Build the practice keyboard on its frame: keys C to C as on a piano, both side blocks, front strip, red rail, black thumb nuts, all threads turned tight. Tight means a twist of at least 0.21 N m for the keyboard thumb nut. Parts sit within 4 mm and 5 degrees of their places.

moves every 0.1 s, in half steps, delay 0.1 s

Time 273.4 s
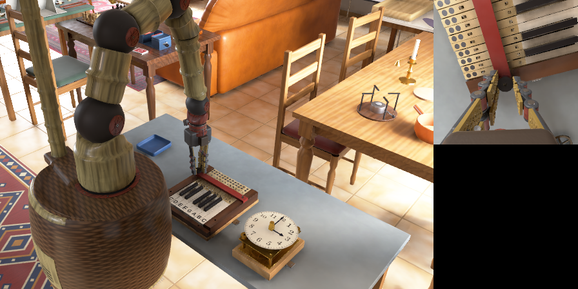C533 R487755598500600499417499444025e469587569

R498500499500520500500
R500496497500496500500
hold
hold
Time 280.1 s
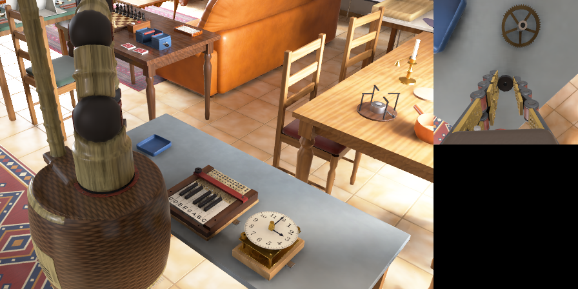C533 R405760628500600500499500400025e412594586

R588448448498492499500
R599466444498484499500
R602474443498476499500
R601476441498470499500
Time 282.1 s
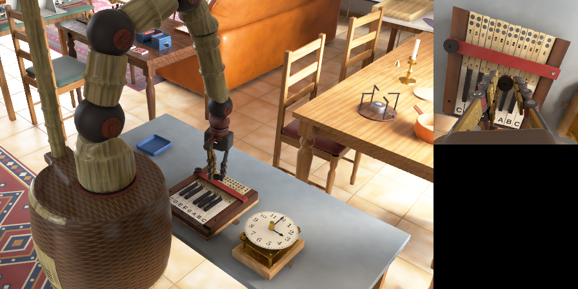C533 R508743571498600500592502461025e480576546

R591516448500488497500
R566524462
R538528476
R516518489
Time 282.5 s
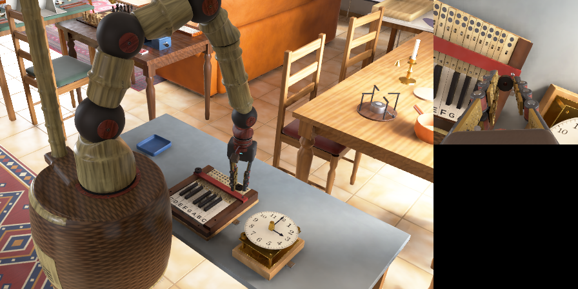C533 R526747562499600500595502470025e491581540

hold
hold
hold
hold
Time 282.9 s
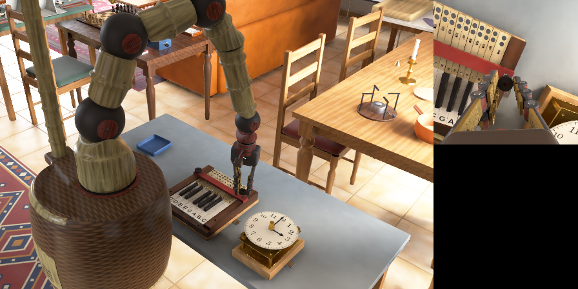C533 R528749560500600500595500470025e493583540

hold
R500498500
hold
R497498500
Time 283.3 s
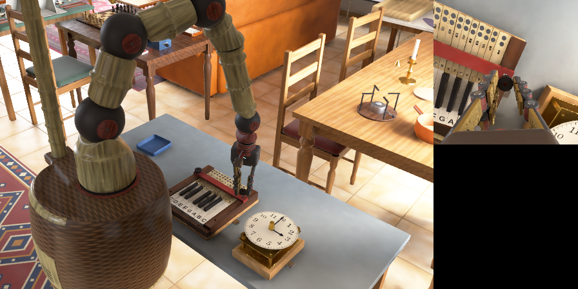C533 R528749560500600500595500470025e493583540

hold
hold
R500498497
R500498500
R500500503
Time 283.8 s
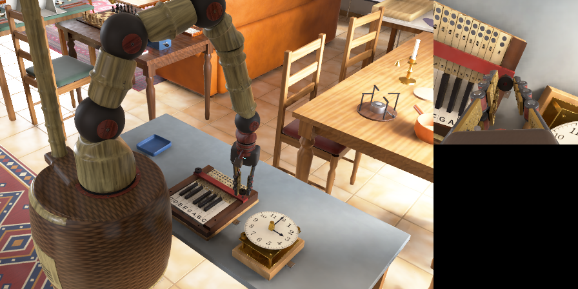C533 R528750561500600500595500470025e493583540

R502504504
R502506501
R500506500
R498506499
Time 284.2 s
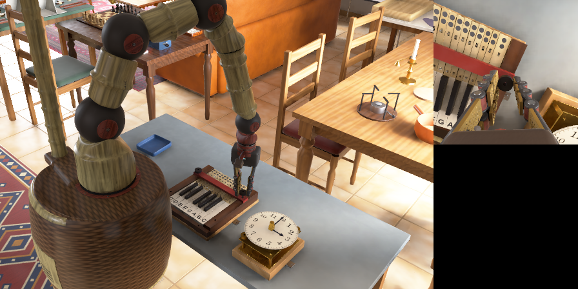C533 R529751561499600500595500470025e494585541

R498506499
R498506499
R498506499
R498506499
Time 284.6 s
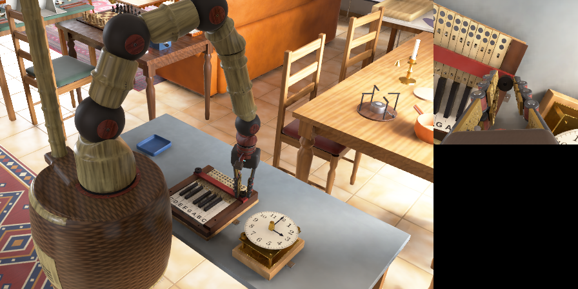C533 R528753561500600500595500470025e495586541

R500504497
R498496499
hold
hold
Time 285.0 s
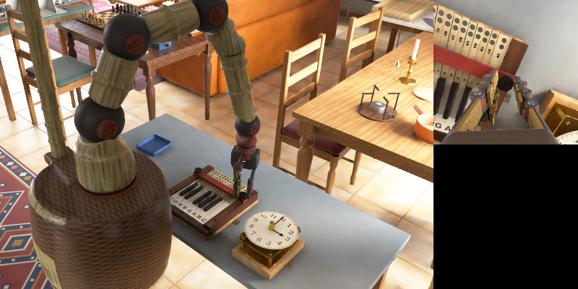C533 R528754561500600500595500470025e495587541

hold
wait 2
R498496499500544500500
R498496499500590500500
R498498499500610500500
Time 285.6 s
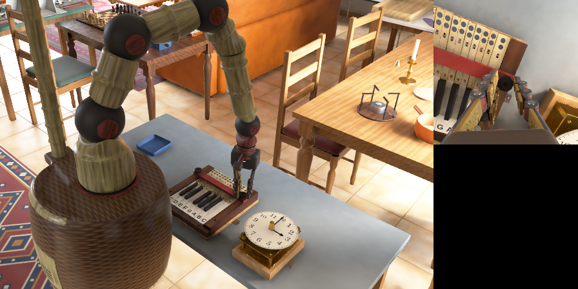C533 R528754561499600500592500460025e495587541

R498498499500610500500
R500498500501610498500
R500498500501610498500
R500498500500610500500
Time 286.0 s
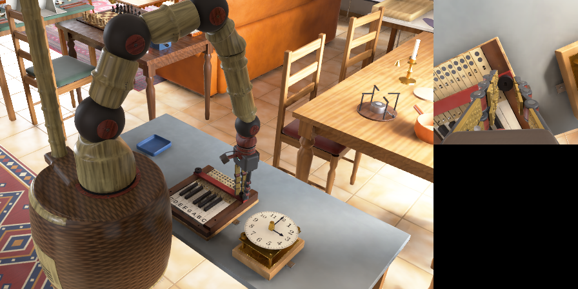C533 R528754561500600500535500406025e495587541

R500498500500612500500
R500498500501612498500
R500498500501610498500
R502498501500610500500
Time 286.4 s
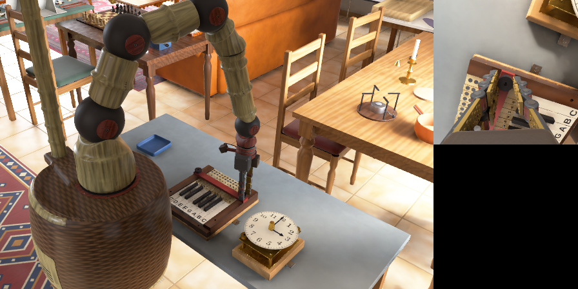C533 R528754561500600500456500410025e495587541

R502498501500610500500
R502498501498612499500
R502498501498612499500
R502498501501610498500
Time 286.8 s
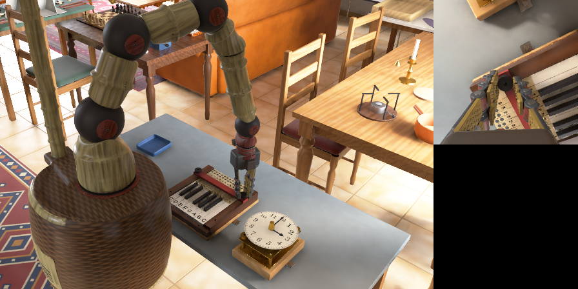C533 R528754561499600499405499469025e495587542

R503498500501610498510
R503498500501610498509
R503498500501604498500
R503498500501566498500
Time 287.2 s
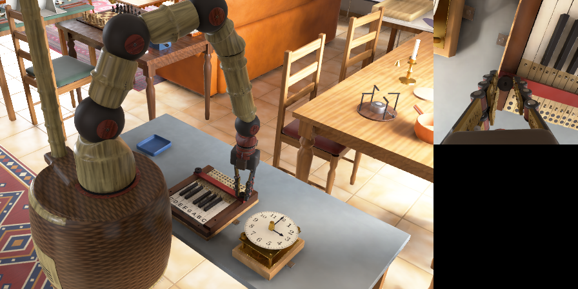C533 R528754561499600499412500547025e495587542

R500496497500526500500
hold
R498496499
hold
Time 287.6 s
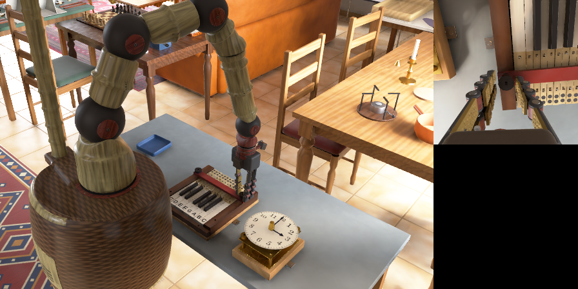C533 R529754561499600499430500571034e495587541

hold
hold
R498498499500454500500
R498496499500408500500
R498496499500388500500
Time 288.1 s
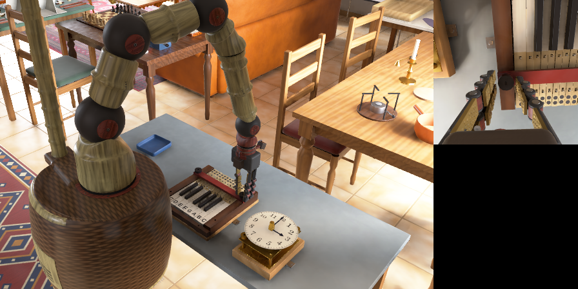C533 R528754561499600499422500562034e495587541

R500496497500386500500
R500498497500386500500
R500498497500388500500
R498496499500388500500
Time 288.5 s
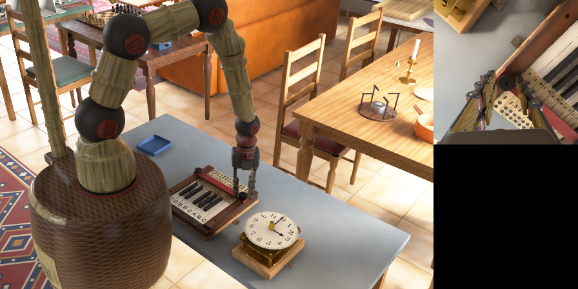C533 R529754561500600499401500485034e495587542

R498496499500386500500
R498496499500386500500
R497498498500388500500
R498498499500388500500
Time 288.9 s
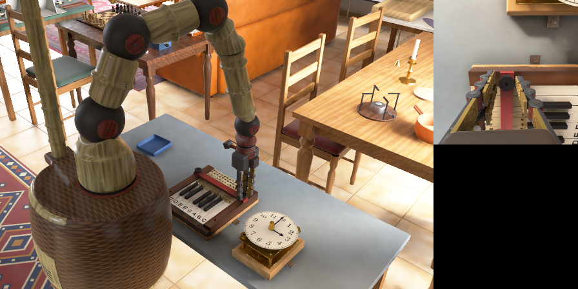C533 R529754561500600499444500417034e495587542

R500498497500386500500
R500496497499386502500
R498496499499386502500
R500496500500386500500
